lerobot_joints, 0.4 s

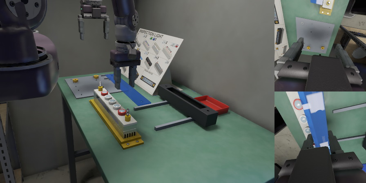R joints -31 29 30 98 0 23 -59, 378 2 132, 0 0 -100, 100 0 0, 45. L joints 12 -2 30 116 0 37 -102, 344 249 264, 0 0 -100, -100 -1 0, 94. Torso joints 833. Base. Camera 84 -642 405, 44 81 -39, 89 -46 5
{"right_j1.pos": -31.1, "right_j2.pos": 29.2, "right_j3.pos": 29.7, "right_j4.pos": 98.2, "right_j5.pos": -0.3, "right_j6.pos": 22.7, "right_j7.pos": -58.6, "right_grip.pos": 48, "left_j1.pos": 12.0, "left_j2.pos": -2.1, "left_j3.pos": 29.7, "left_j4.pos": 115.5, "left_j5.pos": 0.3, "left_j6.pos": 36.9, "left_j7.pos": -101.7, "left_grip.pos": 100, "t1.pos": 833.3, "forward.pos": 0.0, "left.pos": 0.0, "turn_left.pos": 0.0}

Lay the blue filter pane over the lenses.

{"right_j1.pos": -35.3, "right_j2.pos": 26.2, "right_j3.pos": 33.2, "right_j4.pos": 103.8, "right_j5.pos": 0.8, "right_j6.pos": 17.0, "right_j7.pos": -56.4, "right_grip.pos": 37, "left_j1.pos": 12.0, "left_j2.pos": -2.0, "left_j3.pos": 29.7, "left_j4.pos": 115.4, "left_j5.pos": 0.3, "left_j6.pos": 37.0, "left_j7.pos": -101.6, "left_grip.pos": 100, "t1.pos": 833.3, "forward.pos": 0.0, "left.pos": 0.0, "turn_left.pos": 0.0}
